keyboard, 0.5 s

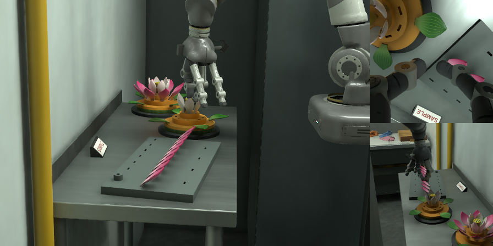R 35 371 1812, -6 99 12, 44 13 -89, 13, tips 0 -19 176, 30 124 157, 0 17 178, -30 124 157. Base. Camera 527, 1 25 97, 100 -2 0

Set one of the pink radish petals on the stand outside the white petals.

> d11 f22 s91 i9 q39 j10 ring 0 1 0
